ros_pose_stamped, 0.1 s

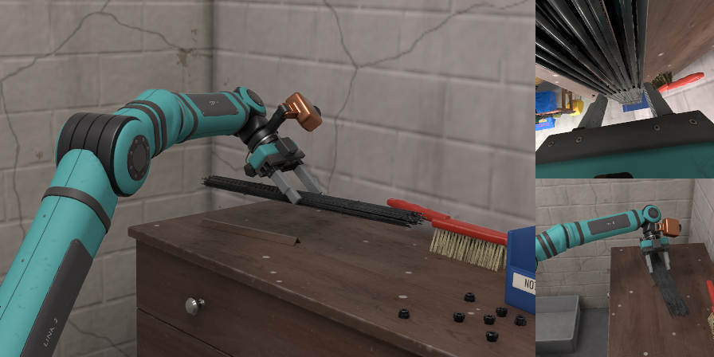R 263 919 103, 71 -27 -65, 35 94 0, 61. Camera 706 -749 511, -29 93 -21, 95 30 2
pose: {position: {x: 0.2627, y: 0.9186, z: 0.1026}, orientation: {x: 0.160, y: 0.894, z: -0.076, w: 0.411}}
gripper: {position: 0.0615}

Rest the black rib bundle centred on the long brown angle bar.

pose: {position: {x: 0.2141, y: 0.9162, z: 0.1167}, orientation: {x: 0.079, y: 0.907, z: -0.040, w: 0.412}}
gripper: {position: 0.0515}
